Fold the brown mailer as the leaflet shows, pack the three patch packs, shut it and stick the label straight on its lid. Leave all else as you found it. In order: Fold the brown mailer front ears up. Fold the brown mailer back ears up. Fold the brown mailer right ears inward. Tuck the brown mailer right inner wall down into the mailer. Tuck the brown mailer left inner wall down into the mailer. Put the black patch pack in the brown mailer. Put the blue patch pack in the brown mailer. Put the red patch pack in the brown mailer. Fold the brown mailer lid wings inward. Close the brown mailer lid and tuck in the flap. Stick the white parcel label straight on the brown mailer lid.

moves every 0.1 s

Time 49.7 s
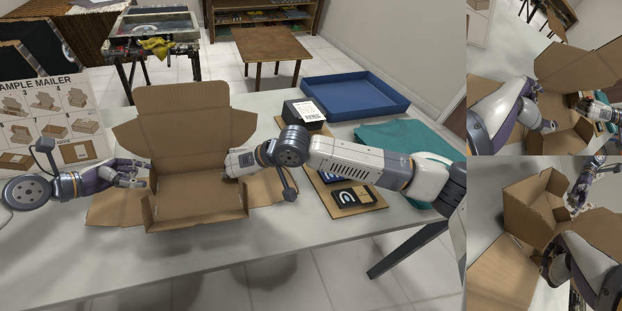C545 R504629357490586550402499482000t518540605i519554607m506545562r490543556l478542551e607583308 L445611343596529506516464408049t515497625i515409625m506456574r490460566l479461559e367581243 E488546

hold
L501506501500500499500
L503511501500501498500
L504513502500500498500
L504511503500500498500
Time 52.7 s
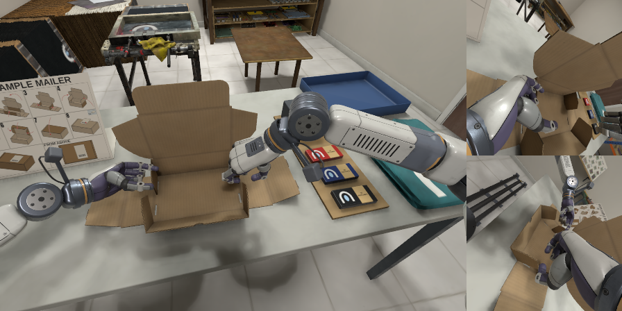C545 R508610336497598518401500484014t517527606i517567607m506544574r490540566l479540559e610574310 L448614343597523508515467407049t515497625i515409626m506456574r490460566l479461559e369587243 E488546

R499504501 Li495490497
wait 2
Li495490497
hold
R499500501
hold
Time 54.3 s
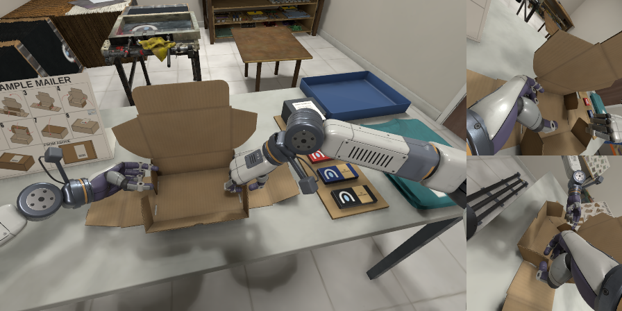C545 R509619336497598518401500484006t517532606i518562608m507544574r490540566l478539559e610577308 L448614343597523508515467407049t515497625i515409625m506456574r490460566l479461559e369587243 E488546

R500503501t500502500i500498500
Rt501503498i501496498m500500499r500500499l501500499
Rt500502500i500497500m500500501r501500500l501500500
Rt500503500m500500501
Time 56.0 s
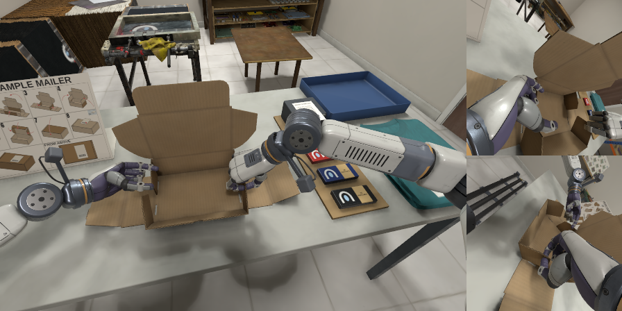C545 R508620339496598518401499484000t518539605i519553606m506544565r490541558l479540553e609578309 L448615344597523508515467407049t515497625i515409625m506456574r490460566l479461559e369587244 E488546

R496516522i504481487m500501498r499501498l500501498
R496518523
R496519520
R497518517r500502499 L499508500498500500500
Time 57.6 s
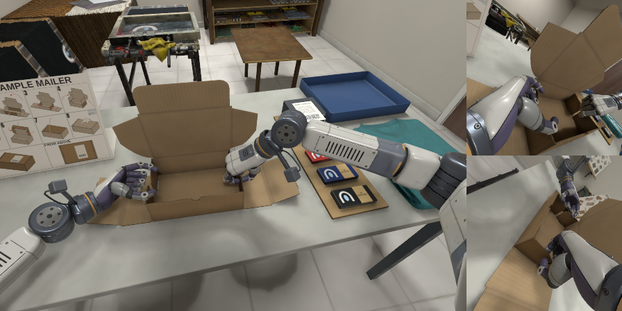C545 R505628350496598518401499484000t518539605i519553607m506545563r490543556l478541551e603582312 L449619344596524516517500401042t521492621i517414622m506456574r490460566l479461559e377603236 E488546

Rt500506497i501494497 Lt494496499
Rt500499500i500501500 Lt494494498m500500497r500500497l500500497
Rt500497500i500503500 Lt493495498m500500497r500500497
Rt500494502i499505500 Li498503499m500500497r500500497l501499498
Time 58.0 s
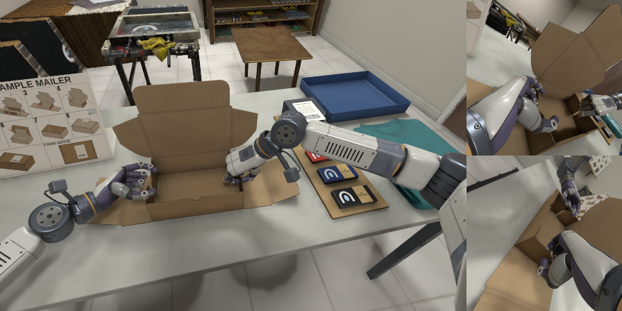C545 R506629350497598518401500484000t518538605i519554607m506545563r490543556l478541551e603582312 L449619344596524516517499401038t522490621i518418620m506456570r490460563l479461556e377603236 E488546

Lm500500497r500500497l501499498
Rt500499500
Rt500501499 Lm500500497r500499497l500500498
Rt500500499i500503500m500500502r500499502l500499501
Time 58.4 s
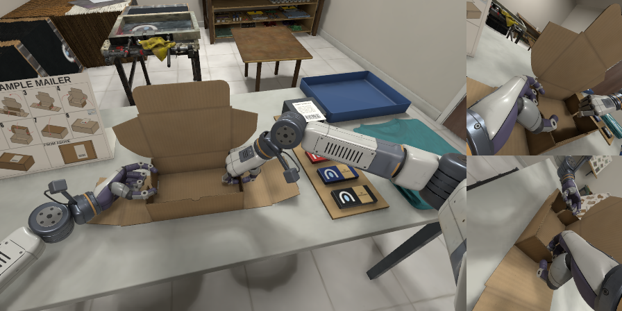C545 R506629350497598518401500484002t518535605i518558607m506545563r490543556l478541551e603582312 L449620343596524516517499401036t522489621i518419620m506456566r490459559l479460554e377603236 E488546

R500497501i500503501m500497505r500496503l500498505
R500492501t499497501i499504501m500499509r500498506l500499504 Lm500499498r499499499l500499499
R499483502m500500509r500499504l500499503
R499476502t499497501i499502500m500501507r500500503l501498503
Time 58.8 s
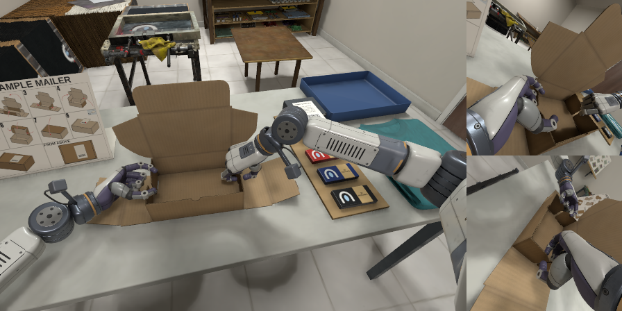C545 R506625350497598518401500484006t518532606i518562608m506543572r490540561l478540555e603581312 L449620343596524516517499401037t522489621i518419620m506455564r490459558l478459552e377603236 E488546

R499471502m500500502r500501504l501499503
R500472501i500501500m500500501
R499478501t500499500r500500502l501500502e501488504
R499487501r500500502l500500502
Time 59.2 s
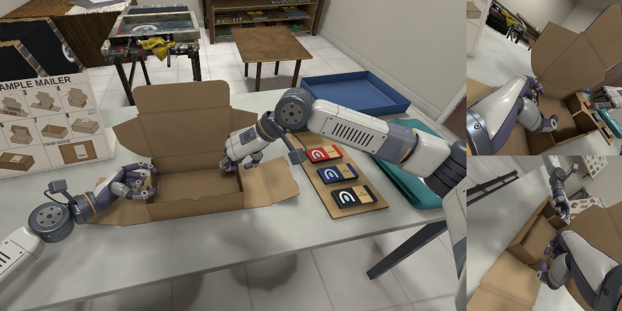C545 R506614350497598518401500484008t517530606i518564608m506543574r490541565l479538558e603576314 L449619344596524516517499401037t522489621i518419620m506455564r490458558l478459552e377603236 E488546

R499494501m500500501
Rr500500501
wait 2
Rt500499501i500502502
Rt501493509i499510511m499501511r500500503l501500501
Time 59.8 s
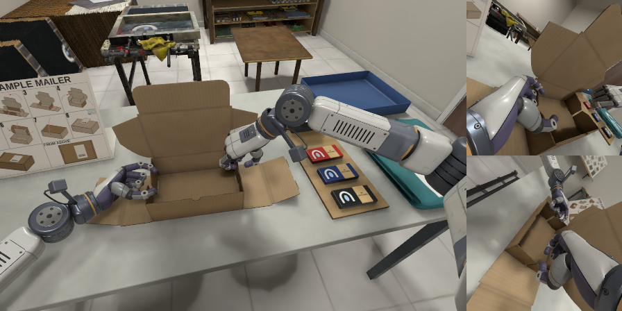C545 R506613350497598518401500484009t517530607i518565609m506543575r490541566l478539560e603575314 L449619343596524516517499401037t522489621i518419620m506455564r490458558l478459552e377603236 E488546

Rt501481517i500525517m498510532r499501526l501498514
Rt499467516i501533514m498538547r497526551l499510538
Rt500469509i504527506m498560538r496555551l493542547
Rt499477501m499553519r498559530l492562529
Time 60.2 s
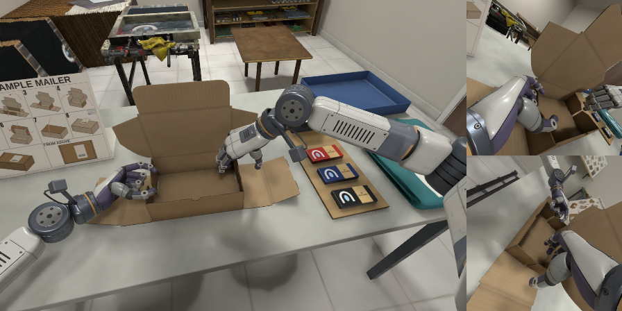C545 R506613350497598518401500484083t517496625i519601626m504588625r487576622l475561607e603575314 L449619343596524516517499401037t522489621i518419620m506455564r490458558l478459552e377603236 E488546

Rt498489498i503507498m500526502r500543506l494552507
Rt498494499m500510500r501517498l499527495
Rt498497499m500504500r500509498l501509496
Rr500504499l500505497
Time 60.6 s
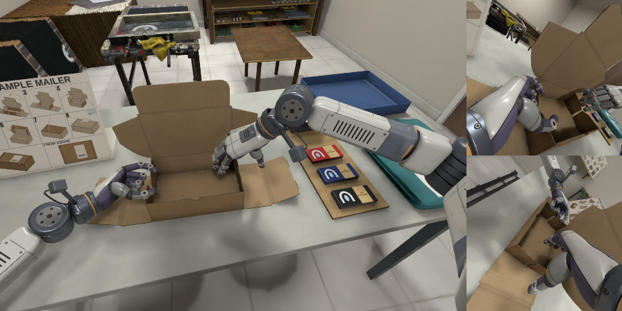C545 R506613350497598518401500484096t515488623i521601626m504606626r487605622l473599605e603575314 L449619343596524516517499401037t522489621i518419620m506455564r490458558l478459552e377603236 E488546

hold
Rl499505497
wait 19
R504501503499500501500t500501501m500499500
R509502505498500503500t500503501i500502499m500497500r500498500l500501499
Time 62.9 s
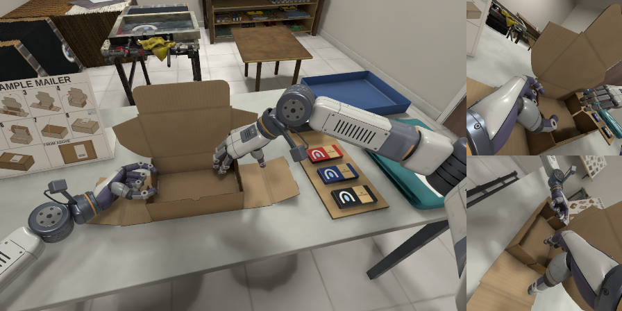C545 R507613350496598517401499484096t515488623i521601626m504606626r487607621l472602604e604575314 L449619343596524516517499401037t522489621i518419620m506455564r490458558l478459552e377603236 E488546

R518502507496500506500
R526504509494499509500t500504502i500500499m500496500r500496500l499500500
R536504511492499513500t500506502i500501500m500499500r500497500
R544505513491498515500t500505501m500496500r500495500l499500500
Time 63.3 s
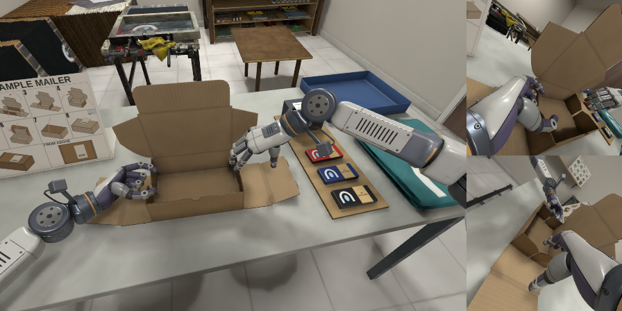C545 R518614353482598508403483484092t515493625i521598626m504603626r487602621l472599605e611577307 L449619343596524516517499401037t522489621i518419620m506455564r490458558l478459552e377603236 E488546

R547505515491499516500t500503500i500501499m500496500
R547506515491499517500t500502500i500500499r500494500l500498501
R543509514491499516500i500500499m500496500r500496500
R538513512492498515500i500497499m500496500r500495500l500498501e504508491
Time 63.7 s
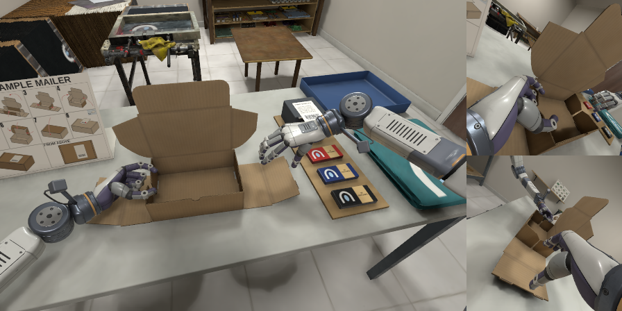C545 R535616358460591497410460485085t515497625i521595627m504598626r488596621l472596607e618580299 L449619344596524516517499401037t522489621i518419620m506455564r490458558l478459552e377603236 E488546

R527522509494499512500i500497498m500496499
R514529505497499508500t500495499i500508498m500496500r500497500l500498501
R498529501498500505500t500501500i500506499m500499500r500498500
R486521500499500504500t500511501i500499500m500497500
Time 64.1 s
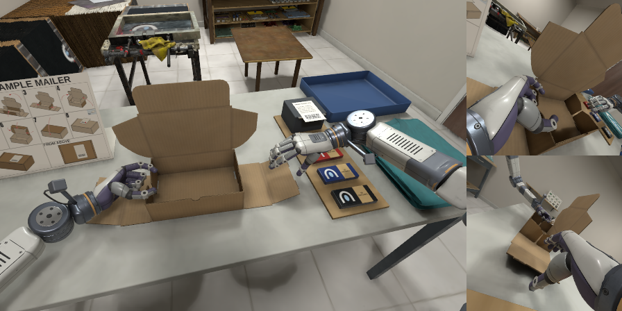C545 R539626359449586492415449487087t515495625i521600626m504594625r488593621l472594607e616585297 L449619343596524516517499401037t522489621i518419620m506455564r490458558l478459552e377603236 E488546

R477511498t500506500i500490500
R473503497500500502500t500505499i500496498
R472494497500500502500t500496498i500499497
R472486497499500503500t500500501i500508499m500498500r500498500l500499500
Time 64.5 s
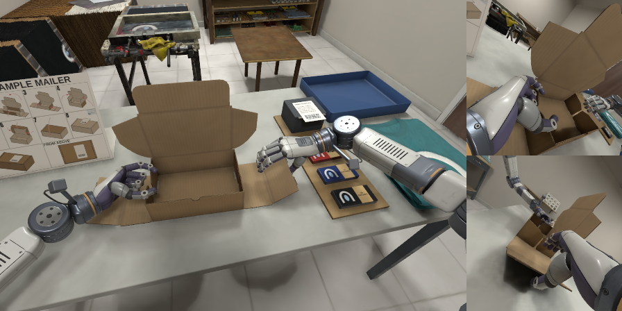C545 R529626358446584492417446487077t515500624i521592625m504592625r488593621l472594608e613589298 L449619343596524516517499401037t522489621i518419620m506455564r490458558l478459552e377603236 E488546

R475476498499500503500t500509502i500503502m500496500e497495506
R477468498499500503500t500503500i500498500m500501500r500500501l500501500e499491506
R476465497500500503500t500502498i500496499m500502500r500501500l500501500e499491507
R473467497t500499498i500497499
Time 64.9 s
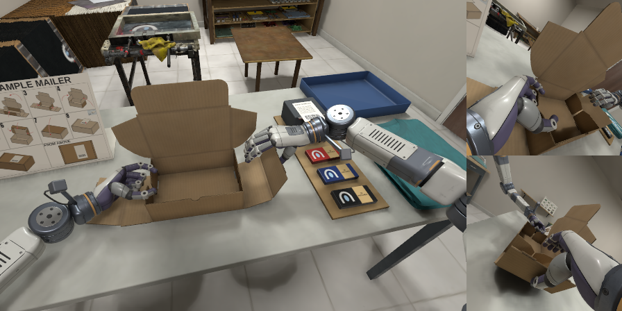C545 R519613356443582492419443487077t515500624i521592626m504591625r488592622l472594607e612586301 L449620344596524516517499401037t522489621i518419620m506455564r490458558l478459552e377603236 E488546

R468472496 L501509500499501500500
R464477496
R460483495
R459489495t501503500e482500516
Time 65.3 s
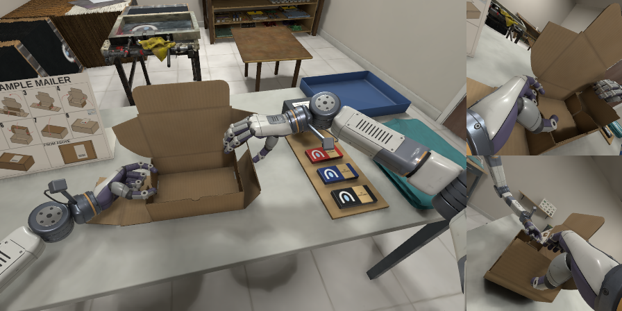C545 R505604354443582491419443487076t515501624i521592626m504592625r488592621l472594608e608585306 L449620344596524516516499401037t522489621i518419620m506455564r490458558l478459552e377603236 E488546

R460495495e482501515
R468499496t501503500i500497499m500498500r500498500l500498501
R497498501t500508501i500499500
R527494506499500501500t500513501i500497500m500496500r500495500l500496501
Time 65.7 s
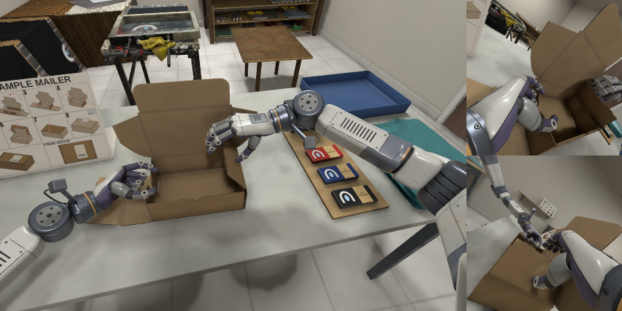C545 R498602353443582491419443487069t515506624i521590625m504590625r488591621l472592608e603586310 L449619344596524516516499401037t523489621i518419620m506455564r490458558l478459552e377603236 E488546

R547492510t501515500i500496500m500496500l500497501
R552493510499500502500t501512499i500494500m500496500r500495500l500496501e525489483
R551498510t501510499i500493500m500494500r500496500l500497500
R549504509500500501500t499496500r500495500l500495500
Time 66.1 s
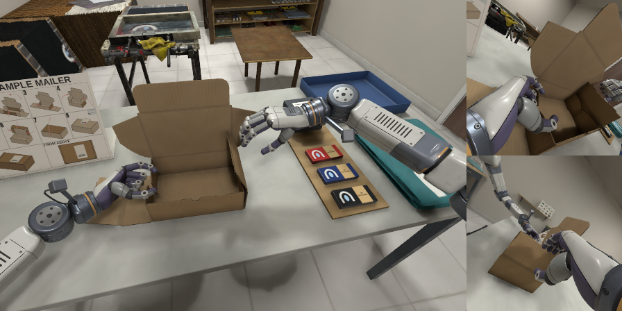C545 R519600356441581491420441488048t516521624i521583626m504584625r488585621l473586609e613582303 L449619344596524516516499401037t522489621i518419620m506455564r490458558l478459552e377603236 E488546

R545510508500500501500i500496500m500495500r500496500l500496500
R542514508499500501500t499496501i500495500m500495500r500495500l500495500
R536521508499499502500t500502500i500499500m501500500r500496500
R530527507499499503500t501509500i500497500m501500500r500496500l500496500
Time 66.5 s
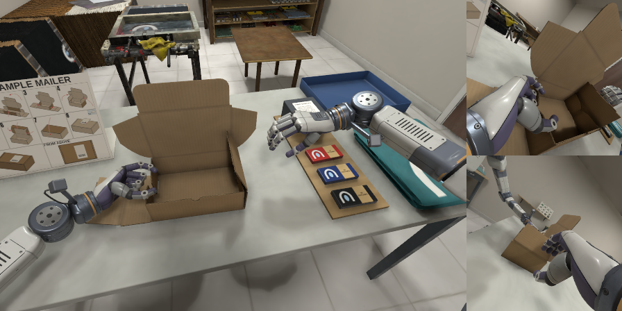C545 R535606359439579491422438487048t515516624i520579626m504581625r488579621l473581609e617582298 L449619344596524516516499401037t522489621i518419620m506455564r490458558l478459552e377603236 E488546

R523534505499500503500t500501500m500499500r500496500l500497500e500508495
R516536504499500502500t500506499i500495499m500496499r500495500l500496500
R506535503t499500500i501495500m499496500
R498530501t500501500m500496500r500497500l500497500
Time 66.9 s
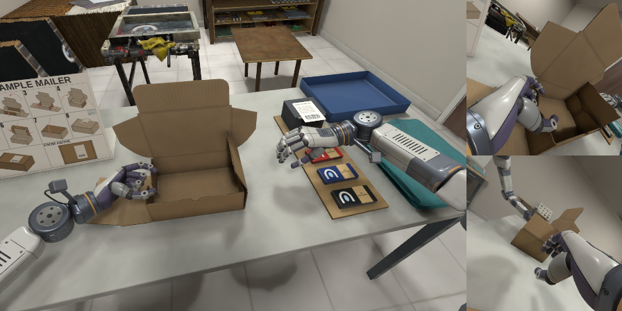C545 R540619359437577490424436488040t515521624i521574625m504577625r488574621l472577609e616587296 L449620344596524516516499401037t522489621i518419620m506455564r490458558l478459552e377603236 E488546

R495522501500500499500m500496501
R495514501t500501500i500499500m500500501
Rt500507499i499496499m500499500
R498503501t500499500i500499500
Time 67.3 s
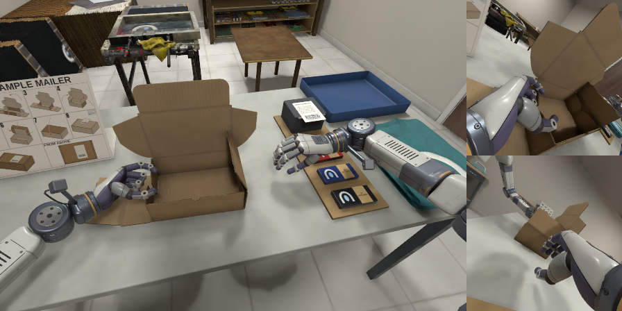C545 R539624359437577490424436488034t515524624i521571625m504575625r488573621l472575609e614590297 L449620344596524516516499401037t522489621i518419620m506455564r490458558l478459552e377603236 E488546

Rt500499500m500497499
Rm500498500
Ri500501500
R497500501
R494497500
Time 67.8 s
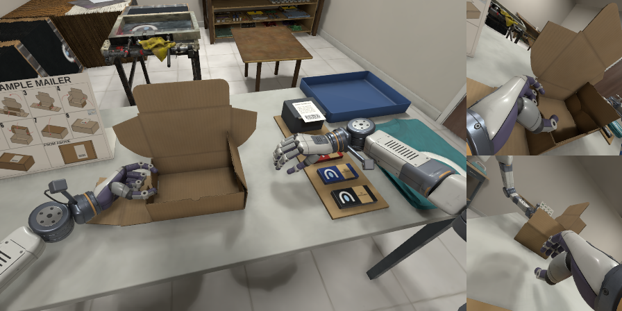C545 R538624359437577490424437488036t515521624i521573625m504573625r488573621l472575609e614589297 L449620344596524516516499401037t522489621i518419620m506455564r490458558l478459552e377603236 E488546

R487493499500500502500
R480488498499501504500
R470484497499501506500e497502503
R462480495499500506500
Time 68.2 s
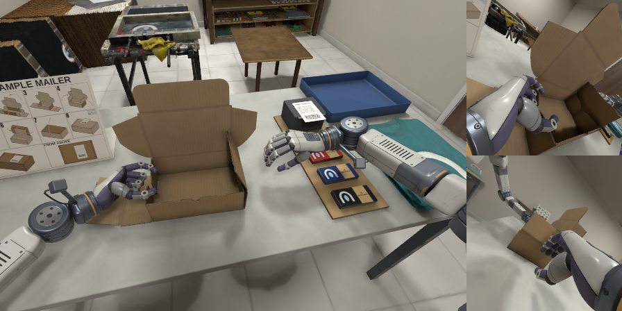C545 R529618358433574490427432489037t515521624i521573625m504573625r488573621l472575609e614590297 L449619344596524516516499401037t522489621i518419620m506455564r490458558l478459552e377603236 E488546

R457482494499500506500
R456486495499500506500
R459494496499500506500e482519504
R465501497499501504500e482518503
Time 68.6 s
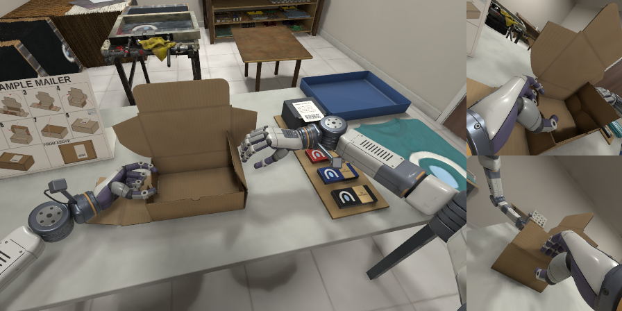C545 R512613355427568489433427489036t515521624i521573625m504573625r488573621l472575609e608594300 L449619344596524516516499401037t522489621i518419620m506455564r490458558l478459552e377603236 E488546

R470506496
R474508497500500501500
R480508498
hold
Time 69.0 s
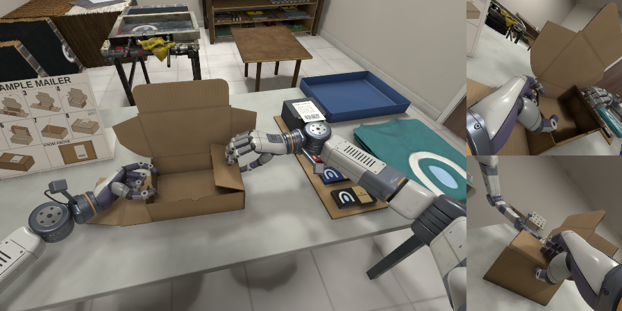C545 R503615354426567489434425490036t515520624i521573625m504571624r488573621l472575609e603599301 L449620344596524516516499401037t522489621i518419620m506455564r490458558l478459552e377603236 E488546

R495504501
Rm500502501
hold
Rr500496500l500496500 Lt493496500i497503500r500499499
R495504500500500496500t500505500i500497500m500500501r500494500l500494500 Lt494495500i498504500l500499499
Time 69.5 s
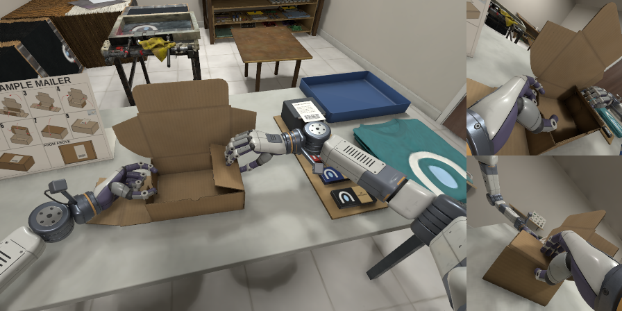C545 R503615354427567490434426490037t515520624i521573625m504572625r488571621l472573609e602599301 L448620344596524516516499401036t522488621i518419620m506455564r490458557l478459552e377603236 E488546

R494505500501500492500t500507499i500496499m500499500 Li498505500m500500499
R492505500501499487500 Lr500499499
R491506500502499483500 Lt494495499
R490507500503500481500 Li498504499
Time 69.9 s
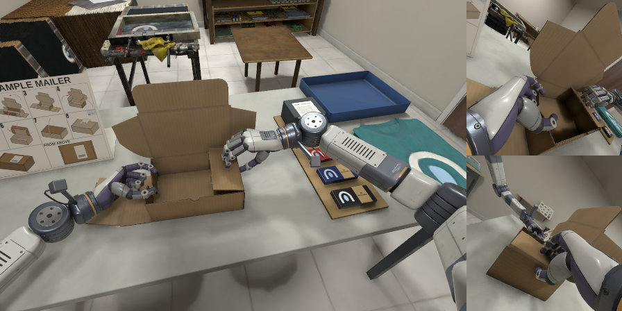C545 R502616354440580491421440488034t515522624i521570625m504571624r488567621l472569609e603594304 L448620344596524516516500401033t522486621i518420620m506455563r490457556l478458551e377603236 E488546

R490509500503500480500e499478516 Li498504499
R491511500505500480500e497478516 L500508500500500500500t494497500i498505499
R491513501507501481500e496481514 L500507500501500500500i498504500r500500499
R491514501510501483500e496485511 L500507500501500500500i498503500
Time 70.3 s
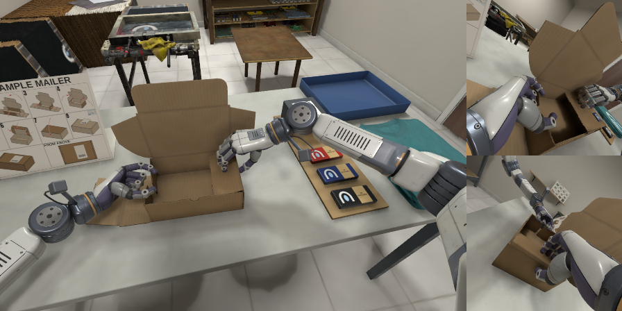C545 R500618354463593499408463485034t515521624i521569624m504571625r488567621l472569609e603585310 L448620344596524516516501401030t522484620i518422619m506455563r490457556l478458551e377604236 E488546

R493516502513501486500 L500506500501500500500
R495517502516501489500 L500506500502500500500
R497517503518502492500t500508499i500500501 L500505501502501500500t494497499i499504499
R498516503519502494500
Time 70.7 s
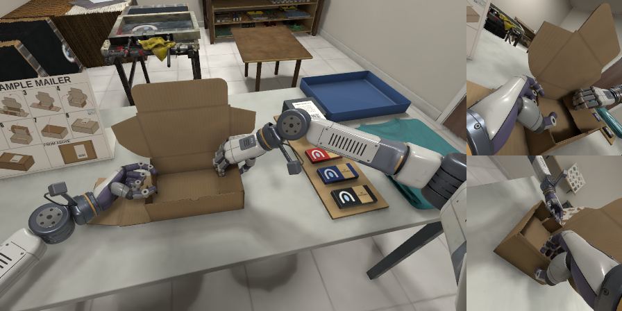C545 R500623355477595521404481481035t515520624i521571625m504571625r488567621l472569609e603582312 L449619343596524516516503401028t523482620i517424619m506455563r490457556l478458551e378605235 E488546

R500515503519503494500t500509499i500498500 L500506501501500500500
R501514502519503494500t500509499i500496499m500499500 Lt494498500
R502512502519504494500t501511499i499494499m500498500r500499500l500499500 Li499501500
R502512502519503496500t501511498i499494499m500497500 Lt493499500
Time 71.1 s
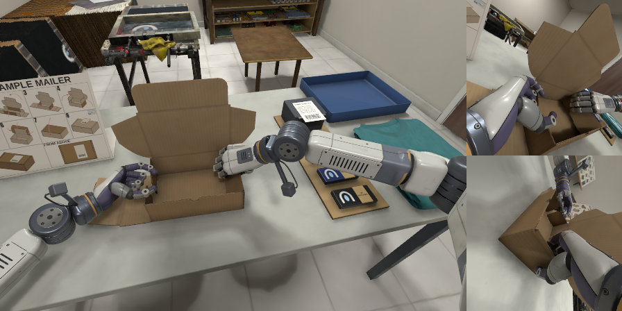C545 R501627356485587546402493482029t515525624i521568625m504570625r488567621l472569609e606582310 L449619344596524517517504401027t523482620i517425619m506455563r490457556l478458551e379605235 E488546

R503510502519502498500t501511498i500494499m500497500r500498500l500498500 Li499500500
R504508501516501500500t501511498i500494499m500497500r500498500l500498500
R504507502513501501500t501512498i500493499m500497500r500498500l500498500
R504506503509500501500t501512497i500491498m500497499r500498500l500498500
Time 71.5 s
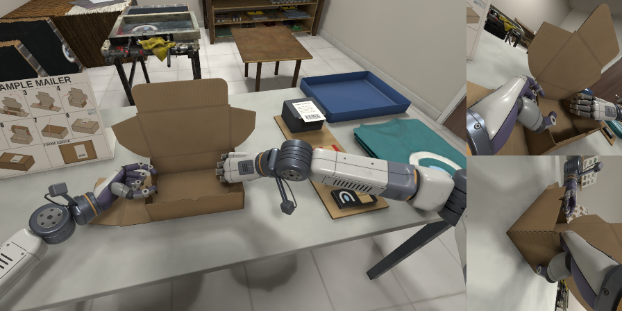C545 R502628357485576563402496482022t515529623i521568625m504566624r488565621l472567609e609585306 L449619344596524517517504401027t522481620i516425619m506455563r490457556l478458551e379605235 E488546

R504505503506499502500t501512497i500489498m500497499r500498500l500497500
R503505503504499501500t501513496i500488497m500497499r500498500
R503504503503499501500t502514496i499487497m500497499
Rt502515496i499486496m500496499r500499500
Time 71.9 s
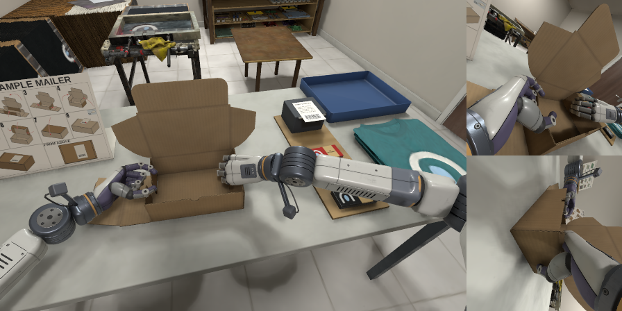C545 R502628357482572567402494480019t515531623i521567625m504564624r488563621l472564609e610586303 L449619344596524517517504401027t523482620i516425619m506455563r490457556l478458551e379605235 E488546

R503503504500499500500t502516495i499485496r500499500
R503502504500500500500t502517495i500484496m500496499r500499500l500499500
R502502504500500500500t503518494i500483495m500495499r500499500
R502502503
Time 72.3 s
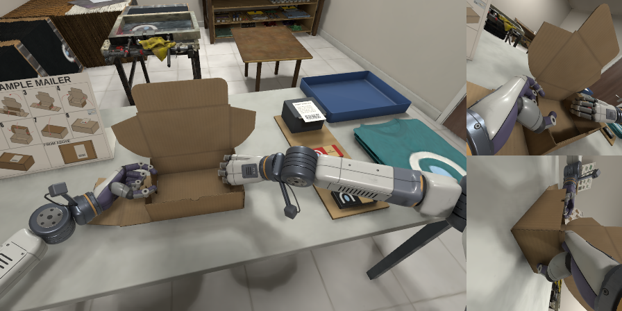C545 R502628357481572567403493479018t515532623i522566625m504564624r488561621l472563609e611586303 L449619344596524517517504401026t522481620i516425619m506455563r490457556l478458551e379605235 E488546

Rt503520493i499481494m500494498r500498500l501498500
Rt503521493m500494498 L500506500
Rt503522492i498480493m500493498
Rt503524491i498479493m500492498r500498500l500499500
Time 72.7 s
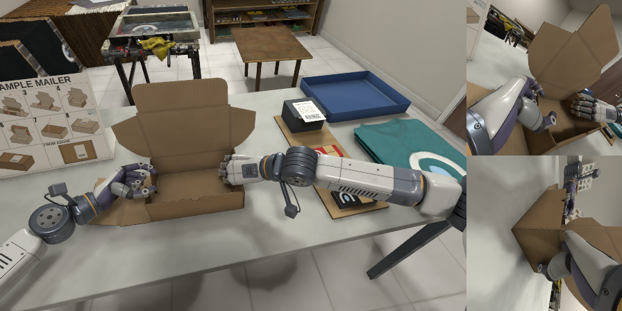C545 R503628357481572567402494479015t515534623i522565625m504563624r488560622l473562609e611586303 L449619344596524517517504401026t522481620i516425619m506455563r490457556l478458551e379605235 E488546

Rt503524490m500492497r500496499l500499500 Lt494500500
Rt504525490i499478492m501492497r500495498
Rt505527489i499478492m501491497l500498500
hold
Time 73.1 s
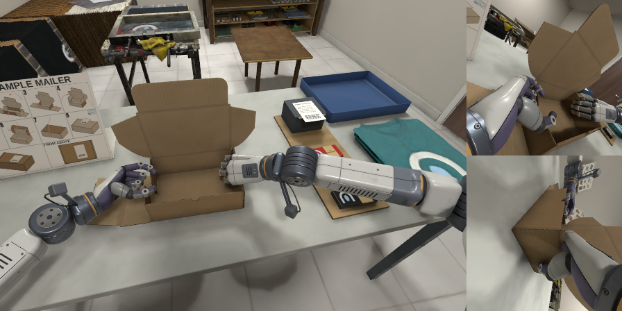C545 R503628357481572567402494479013t515534623i523563625m505561625r487559621l473560609e611586303 L449619344596524517517504401026t523481620i516425619m506455563r490457556l478458551e379605235 E488546

Rt505528487i497478491
Rt505529487i497478491m500491496
R500502501500499501500t505530486i497477490
R501503502500497503500
